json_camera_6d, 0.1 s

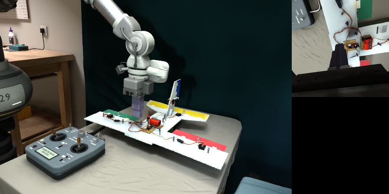R -28 54 697, -5 94 33, 54 -25 81, 0. Camera 412, 5 -94 -33
{"arm": {"position": [-0.028, 0.054, 0.697], "rotation": [-0.842, -0.221, 0.492, 0.537, -0.251, 0.806], "gripper": 0.000}}

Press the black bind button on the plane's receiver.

{"arm": {"position": [0.016, 0.060, 0.717], "rotation": [-0.850, -0.206, 0.486, 0.526, -0.252, 0.813], "gripper": 0.000}}
